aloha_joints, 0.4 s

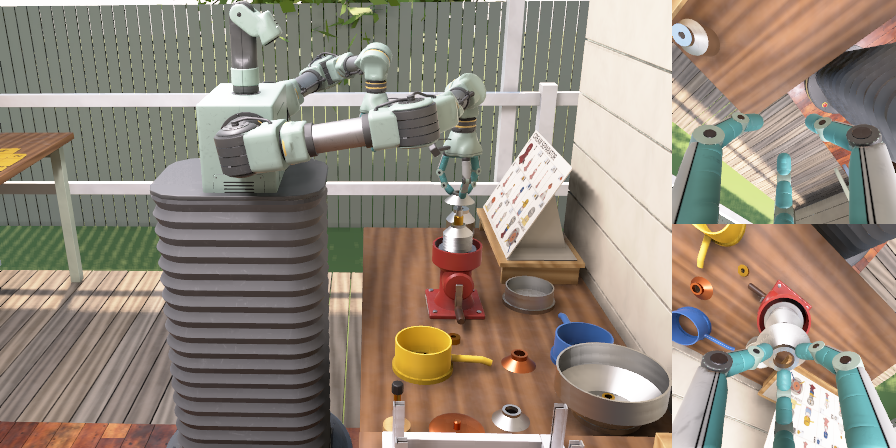R joints 100 10 -92 77 -117 112 115, 539 -2 319, 0 0 -100, -10 99 0, 29, tips 0 -23 146, 20 12 146, -19 11 147. L joints 105 72 -84 131 -118 128 -81, 337 333 349, 0 0 -100, -11 -99 0, 55, tips 0 36 147, 31 -17 147, -31 -18 146. Torso joints 375. Base. Camera 301 -1629 861, -4 93 -36, 100 4 -1
[1.836, 1.251, -1.459, 2.286, -2.066, 2.233, -1.411, 0.39, 0.000, 0.036, 0.147, 0.031, -0.017, 0.147, -0.031, -0.018, 0.146, 1.753, 0.170, -1.610, 1.350, -2.039, 1.952, 2.009, 0.21, 0.000, -0.023, 0.146, 0.020, 0.012, 0.146, -0.019, 0.011, 0.147, 0.375, 0.000, 0.000, 0.000]

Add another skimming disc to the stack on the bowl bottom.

[1.836, 1.251, -1.460, 2.285, -2.067, 2.233, -1.411, 0.39, 0.000, 0.036, 0.147, 0.030, -0.018, 0.146, -0.031, -0.018, 0.146, 1.705, 0.176, -1.617, 1.369, -2.062, 1.914, 2.038, 0.10, 0.000, -0.014, 0.142, 0.006, 0.007, 0.140, -0.005, 0.003, 0.139, 0.375, 0.000, 0.000, 0.000]
